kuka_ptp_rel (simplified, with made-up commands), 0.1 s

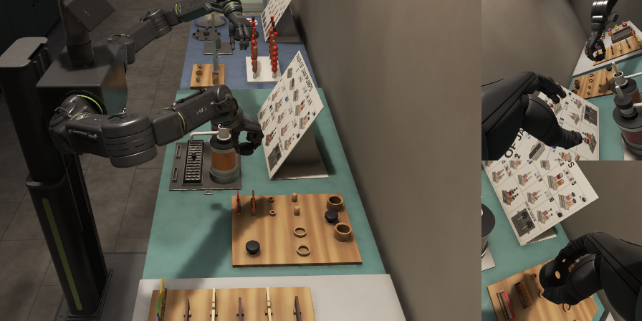R joints 123 50 -118 120 82 -49 41, 496 -129 221, 1 -2 -100, 85 53 0, 36, tips 13 13 105, 20 62 105, 5 61 105, -8 36 47, -18 35 43. L joints 84 75 -60 93 133 -75 -34, 477 297 335, 0 -39 -92, -51 79 -34, 54, tips 13 -6 105, 20 -73 105, 6 -73 105, -8 -34 55, -18 -33 50. Torso joints 681. Base. Camera 475 -1217 957, 0 81 -58, 100 -1 -1

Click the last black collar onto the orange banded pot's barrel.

R: PTP_REL {A1 0.87, A2 -3.23, A3 1.39, A4 0.41, A5 0.27, A6 -1.23, A7 3.92}
R: GRIP(21.6)
L: GRIP(54.4)
